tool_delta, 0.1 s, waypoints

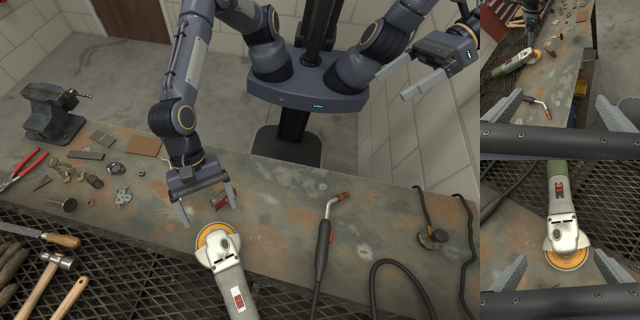R -80 520 177, 24 81 -53, -92 3 -38, 100. L 326 361 407, -75 63 -23, 4 38 92, 110. Camera 1549, -2 86 52, 100 2 0

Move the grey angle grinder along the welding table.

R512510518499499497500 L500500501500500500500
